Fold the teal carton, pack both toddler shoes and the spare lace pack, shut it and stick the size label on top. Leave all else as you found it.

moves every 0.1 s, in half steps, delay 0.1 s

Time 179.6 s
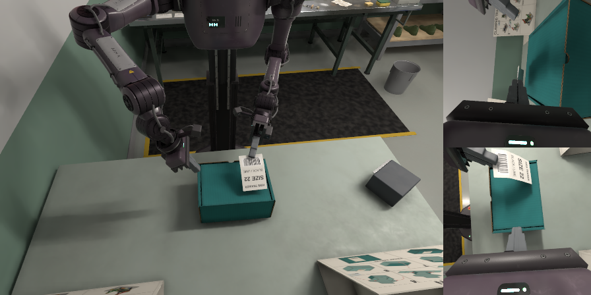C549 R476663369543590504508500400000e407580428 L515664381472524407498597526000e554654520

L430512492500502500500e462504474
L455508496
L481502498
hold
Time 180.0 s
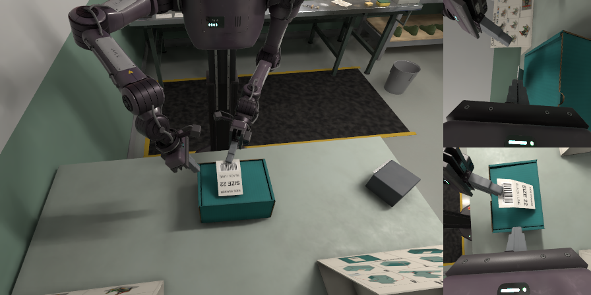C549 R476663369543590504508500400000e407580428 L499667378470524408498597526000e545655515

hold
hold
hold
hold
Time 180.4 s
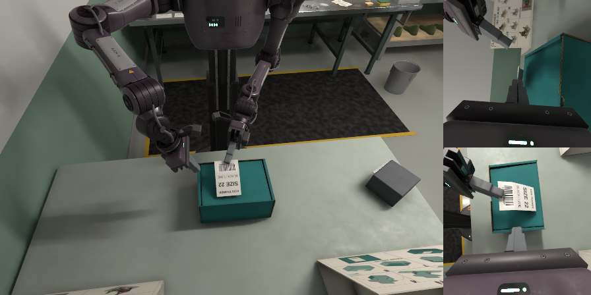C549 R476663369543590504508500400000e407580428 L498667378470524408498597526000e545655515

hold
L505500504
hold
hold
hold
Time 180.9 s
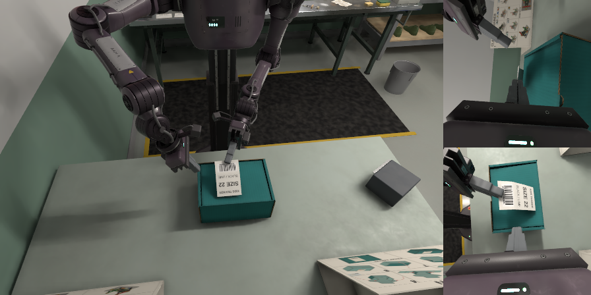C549 R476663369543590504508500400000e407580428 L499667378470524408498597526000e545655515

R518506496499500502500 L502510504502500501500
R537516491498500503500 L504522505504500501500
R558524484496500505500 L505530506507500500500
R573530477496500505500e577512471 L504534508512500501500
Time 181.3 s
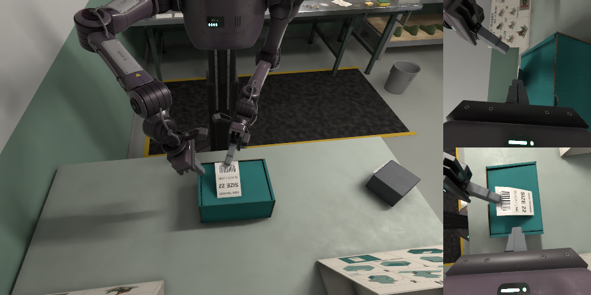C549 R481666367542591503508500400000e411581427 L499670379470526408498596528000e545655515

R579532475496500505500e590514471 L502532511514500501500
R575532477496500505500e594520476 L500526513514500501500
R565532481496502505500 L500520513512500501500
R551530486 L501512508509500502500
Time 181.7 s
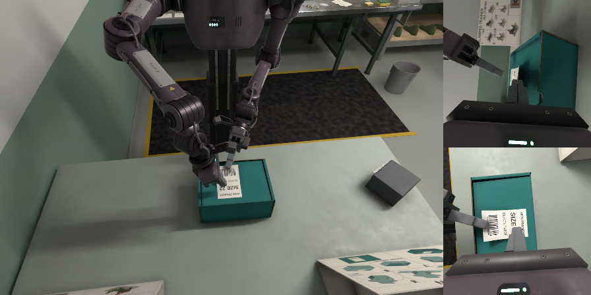C549 R498673362538592501509498400000e429584421 L499677381470536411497592538000e545655516

R530532493 L501504506
R512530497497500500500 L500500503500500500510
R502524501 L500498503500498500508
R498516503
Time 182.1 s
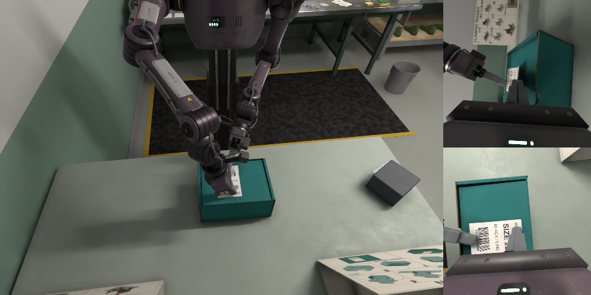C549 R504681359537593500508497400000e440589421 L499679381470538412497591541000e545654516

R499510504 L499498502500500500500
hold
hold
hold
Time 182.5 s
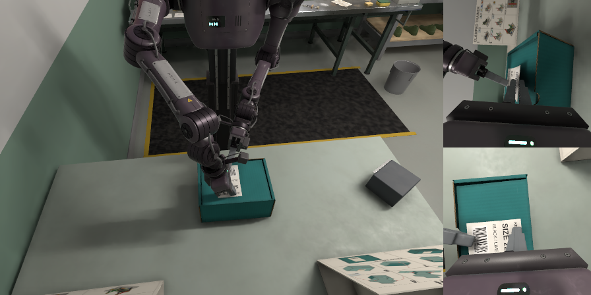C549 R504681359537593499508496400000e441590421 L499679382470538412497591541006e544654516

hold
hold
hold
hold
L500498500
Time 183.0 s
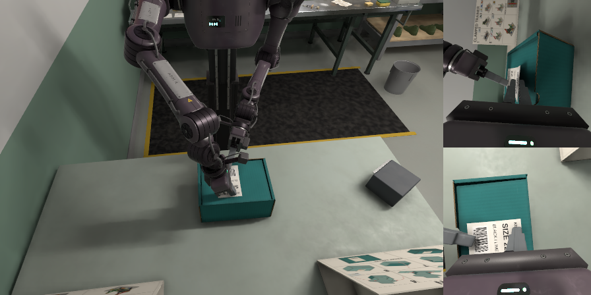C549 R504681359537593499508496400000e441590421 L499679382470538412497591541006e544654516

hold
hold
hold
L500496510
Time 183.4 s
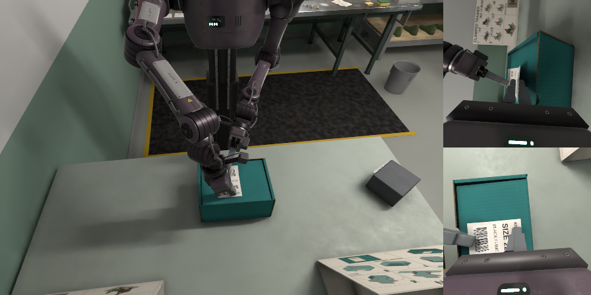C549 R504681359537593499508496400000e441590421 L499679381470538412497591541006e544655515

L499492522
L496492538
L498496549502500501500e498490542
L497512553504500501500
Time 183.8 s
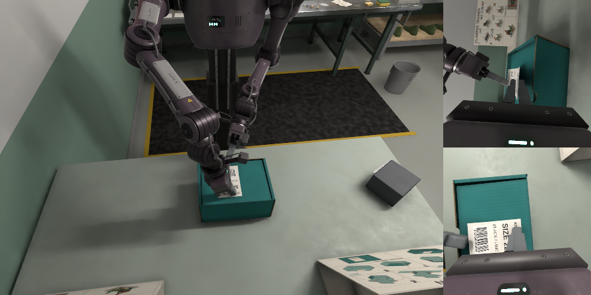C549 R504681359537593499508496400000e441590421 L498677386470538412497591541006e545654520

R500508507 L496532548507500500500
R498510516 L499542524509500502500
R498510529 L500552507510500500503
R496512545 L500550503
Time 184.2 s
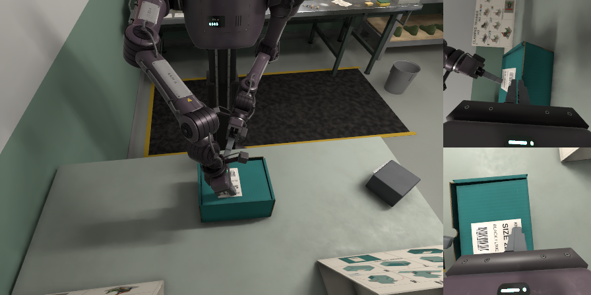C549 R504681360537593499508495400000e439590421 L498680394470539413495590543003e545652527

R495512556
R494512564 L499526504
R496512565
R495512562
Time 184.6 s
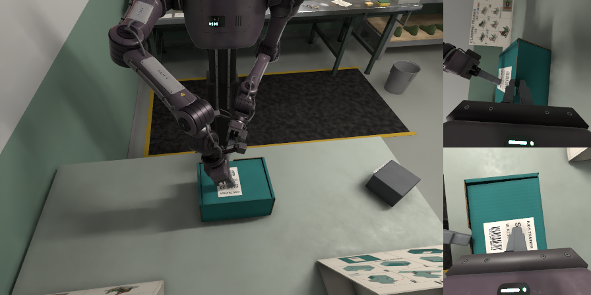C549 R503681369538593498508495400000e429590422 L498683394470540413495590543010e546652526

R497512560e471500505
R495512549 L500526503510502497504
R496510538
R498510526
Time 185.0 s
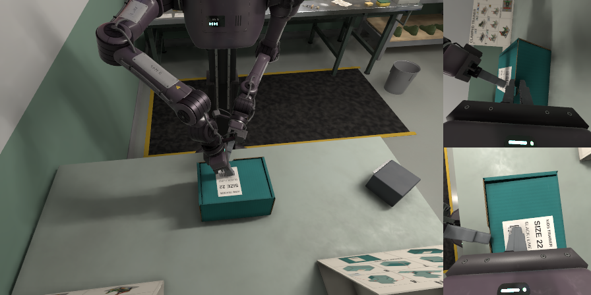C549 R502682380538593498507494400000e421590424 L498683394470540414495590544010e546652526

R499510517
hold
hold
hold
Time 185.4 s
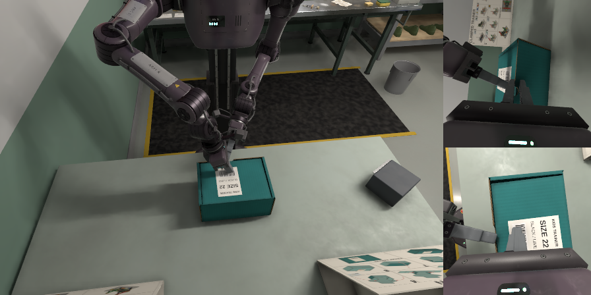C549 R502682382538593498508495400000e420590424 L498683394470540414495590544010e546652526

hold
R497486508 L513506515508504499510
R491462508504500501513 L531486526509506502500
R472446501500506500500 L553452520504508505500
R445450503499512502527 L566442515502512507509e550496510
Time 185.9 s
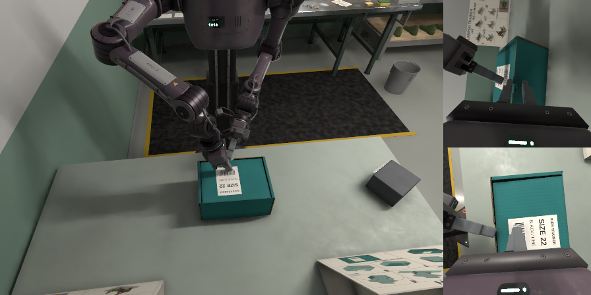C549 R501678382537593500508497400000e418588424 L501682397468543416496588547020e549651529

R428456503499516502500 L570444511504512505500
R421464498500518500540 L572448507504512505506
R418468495500518500530 L575454504502510507500
R421466495499516502530e446478534 L579460502502510507507
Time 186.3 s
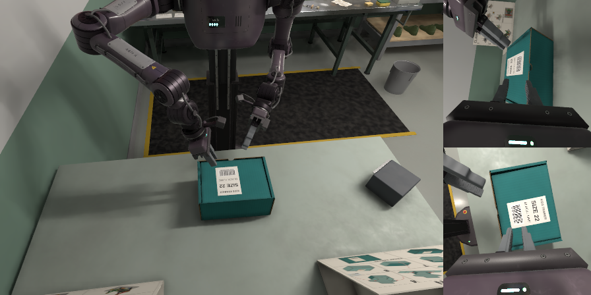C549 R486669382536593495496496400026e404584430 L516670399458543420496587549035e561650530

R424464497499516502500e450476535 L582464502504508505500
R424466500500516500512 L583468503504508505505
R430470499500516500500 L580468504501508506500
R438472498499514502503 L573470503502506504500e550488478
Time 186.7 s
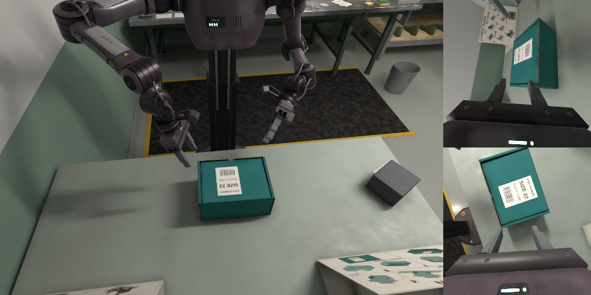C549 R468661381535593490483495402067e392580439 L534662400452543424496586551047e576649527

R457480500499508502500 L554480501502504504500
R474490501500504500500 L534488501500504503500
R489496502502502501500 L517494501
L506498502500500500503
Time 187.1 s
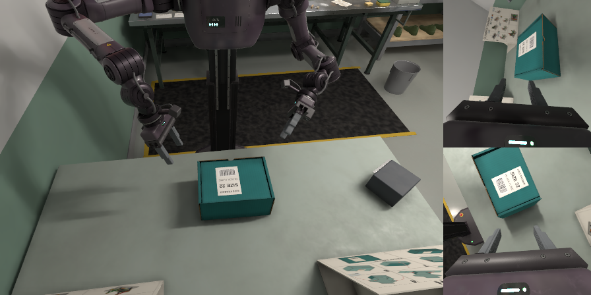C549 R458657380534593486476495403070e386578444 L547657400447542426495585552047e585646524

hold
hold
hold
hold
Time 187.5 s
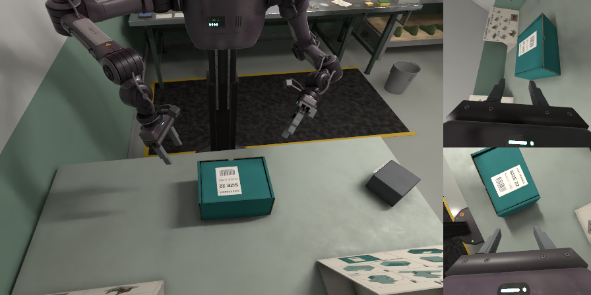C549 R458657380533593487476495403070e386578444 L547657400447542426495585552050e585646524

hold
hold
hold
hold
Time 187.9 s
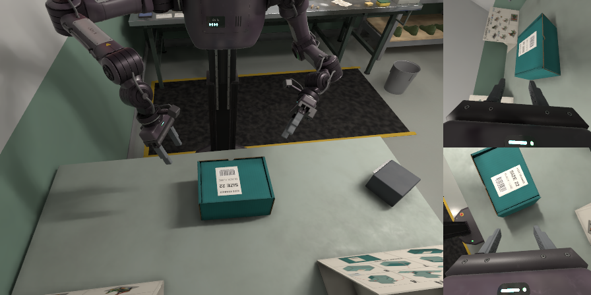C549 R458657380533593487476495403070e386578444 L547657400447543426495585552050e585646524

hold
hold
hold
hold
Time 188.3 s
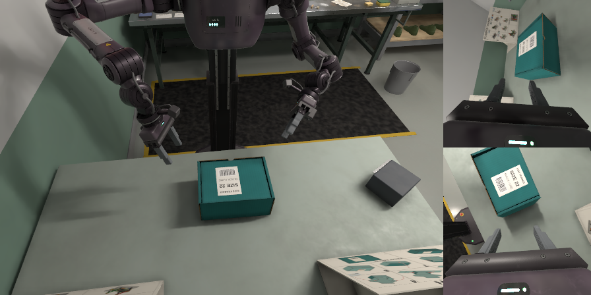C549 R458657380533593487476495403070e386578444 L547657400447542426495585552050e585646524

done
